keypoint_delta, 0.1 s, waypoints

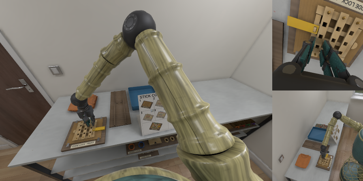R -336 590 401, 0 100 0, -98 0 -19, 23. Base. Camera 1501, 0 60 80, 100 0 0

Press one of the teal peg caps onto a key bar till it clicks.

R517471520503500500503501500 B500500500
